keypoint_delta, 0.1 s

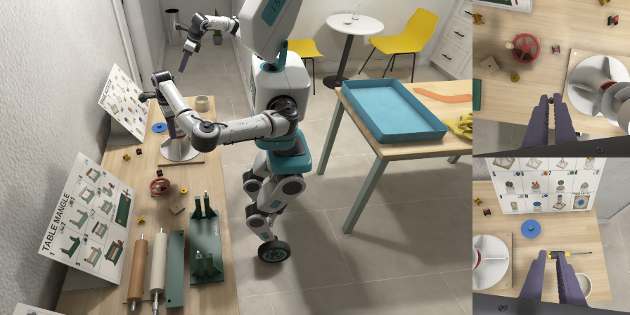R -273 682 1361, -44 90 4, 9 0 100, 19. L -265 773 939, 0 100 0, -41 0 91, 10. Base. Camera 1791, 1 69 72, 100 -1 0

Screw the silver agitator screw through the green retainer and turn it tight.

R500500500500499499500499499 L496467546504500494498500511 B500500500
